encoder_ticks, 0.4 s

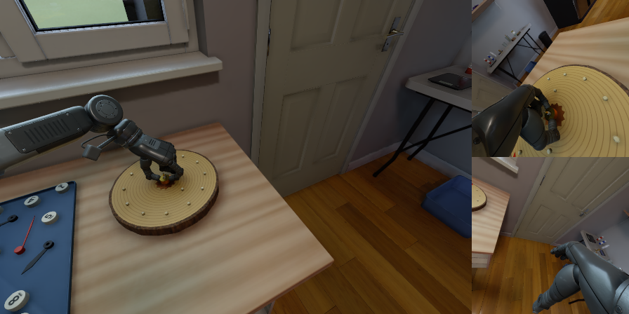R joints 168 81 -89 114 -72 115 -142, 300 -379 362, 1 0 -100, 100 0 1, 96, tips 15 -12 123, 21 106 124, 4 106 125, -13 107 122, -28 104 102. L joints 106 46 -101 73 129 -68 -70, 578 221 34, 0 1 -100, -4 100 1, 11, tips 18 -28 107, 18 -64 108, 7 -45 63, -10 -43 55, -22 -42 51. Torso joints 159. Base. Head 3 29. Camera 185 4 465, 76 5 -65, 5 -100 -1
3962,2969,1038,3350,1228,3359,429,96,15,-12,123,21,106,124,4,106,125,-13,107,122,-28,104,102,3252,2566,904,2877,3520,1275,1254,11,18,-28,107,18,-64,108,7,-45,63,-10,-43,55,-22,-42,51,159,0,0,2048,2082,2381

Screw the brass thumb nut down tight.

3964,2968,1040,3348,1230,3361,429,96,15,-12,123,21,106,124,4,106,125,-13,107,122,-28,104,102,3229,2350,906,2558,3533,876,706,0,18,-36,103,20,-54,104,7,-44,63,-10,-43,56,-21,-41,51,158,0,0,2048,2083,2380
